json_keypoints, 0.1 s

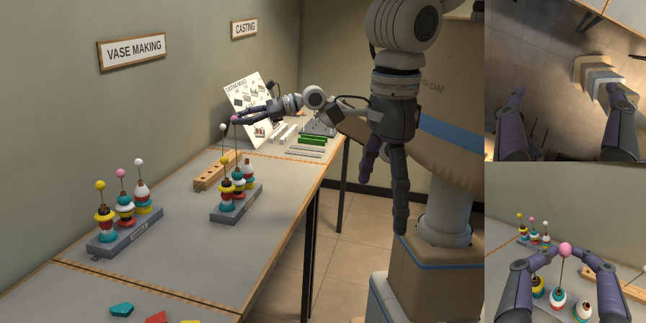R 516 -307 291, 96 -6 -28, -4 -100 7, 18, tips 0 -19 146, 0 17 146. L 323 369 371, 0 0 -100, 0 -100 0, 126, tips 0 75 146, 0 -74 147. Base. Camera 533 889 640, -3 -93 -38, -100 3 -1
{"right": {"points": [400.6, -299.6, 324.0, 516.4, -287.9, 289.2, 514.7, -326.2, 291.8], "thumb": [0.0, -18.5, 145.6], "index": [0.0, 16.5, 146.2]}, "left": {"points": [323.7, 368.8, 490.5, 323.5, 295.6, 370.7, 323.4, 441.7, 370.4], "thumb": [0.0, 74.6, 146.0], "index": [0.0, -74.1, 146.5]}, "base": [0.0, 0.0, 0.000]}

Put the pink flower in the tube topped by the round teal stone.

{"right": {"points": [399.6, -299.7, 286.7, 515.2, -295.1, 252.6, 514.1, -319.0, 254.2], "thumb": [0.0, -15.4, 144.7], "index": [0.0, 10.9, 144.4]}, "left": {"points": [323.8, 368.7, 490.5, 323.6, 295.5, 370.7, 323.4, 441.6, 370.4]}, "base": [0.0, -0.1, 0.000]}
